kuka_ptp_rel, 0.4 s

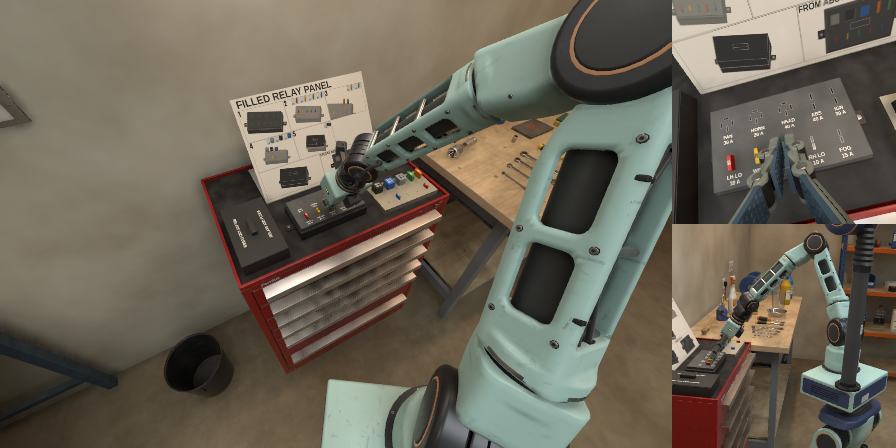R joints 22 31 48 121 114 -14 43, 536 209 71, 43 29 -85, 56 -83 0, 3. Torso joints 435. Camera -5 142 608, 65 6 -75, 9 -100 0

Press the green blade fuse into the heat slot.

PTP_REL {A1 1.77, A2 -0.54, A3 2.24, A4 0.04, A5 1.92, A6 -1.16, A7 -2.02}
GRIP(18.4)
SET_torso({t1 0.9})
